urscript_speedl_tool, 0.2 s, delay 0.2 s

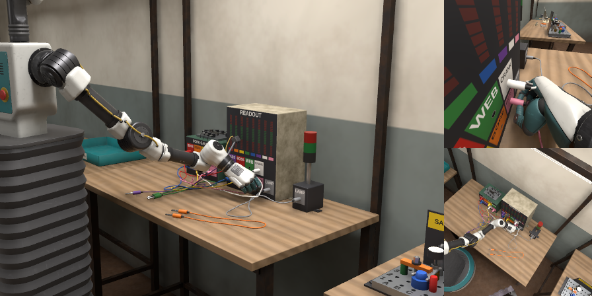R 128 557 1833, 46 81 36, 61 0 -79, 0, tips 13 37 103, 19 57 107, 6 46 62, -11 43 56, -22 42 51. Base. Camera 1435, 0 21 98, 100 0 0

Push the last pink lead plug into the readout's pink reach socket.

speedl(in_tool([-0.004, -0.003, 0.000, 0.00, 0.00, 0.00]), a=5)
rq_move(244)
set_thumb([-0.012, -0.121, 0.063])
set_index([-0.025, 0.126, 0.062])
set_middle([0.000, -0.003, 0.035])
set_ring([0.000, -0.007, 0.027])
set_little([0.001, -0.006, 0.031])
set_base([0.002, -0.001, 0.00])
